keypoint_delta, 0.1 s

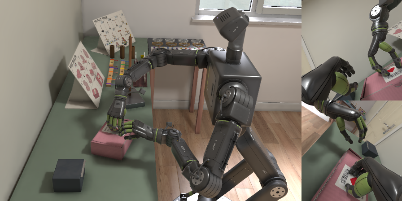R -114 889 1312, 0 100 0, -23 0 -97, 29, tips 15 24 124, 21 68 125, 4 69 125, -12 70 122, -27 72 109. L -83 837 1184, -80 57 16, 57 82 -10, 23, tips 15 -28 125, 21 -66 125, 4 -66 126, -12 -65 121, -28 -68 109. Base. Camera 1755, 2 49 87, 100 -4 0

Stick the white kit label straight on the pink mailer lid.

R502500500502500506501500497t500500500i500501499m500500501r500500500l500500500 L500500500500500500500500500t500500500i500501500m500500500r500500500l500500500
